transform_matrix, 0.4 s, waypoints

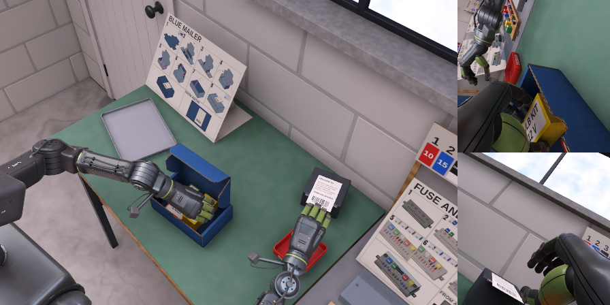R 652 -366 978, 87 16 -46, 45 8 89, 29, tips 15 25 124, 21 69 125, 4 69 125, -13 69 122, -27 71 109. L 505 -81 903, 52 -4 -85, 5 100 -1, 45, tips 15 -16 124, 21 -76 125, 4 -76 125, -13 -71 122, -27 -72 109. Base. Camera 18 -572 2012, 50 39 -77, 61 -79 0
right matrix: -0.183 0.452 0.873 0.652 0.983 0.084 0.162 -0.366 0.000 0.888 -0.460 0.978; gripper: 0.029; thumb: 0.015 0.025 0.124; index: 0.021 0.069 0.125; middle: 0.004 0.069 0.125; ring: -0.013 0.069 0.122; little: -0.027 0.071 0.109
left matrix: -0.852 0.047 0.521 0.505 0.034 0.999 -0.035 -0.081 -0.522 -0.012 -0.853 0.903; gripper: 0.045; thumb: 0.015 -0.016 0.124; index: 0.021 -0.076 0.125; middle: 0.004 -0.076 0.125; ring: -0.013 -0.071 0.122; little: -0.027 -0.072 0.109
base: 0.000 0.000 0.000

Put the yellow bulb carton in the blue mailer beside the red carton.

right matrix: -0.183 0.451 0.873 0.652 0.983 0.086 0.162 -0.366 -0.002 0.888 -0.459 0.979
left matrix: -0.852 0.048 0.522 0.505 0.034 0.999 -0.036 -0.081 -0.523 -0.013 -0.852 0.885; gripper: 0.031; thumb: 0.015 -0.017 0.124; index: 0.021 -0.075 0.125; ring: -0.013 -0.071 0.121
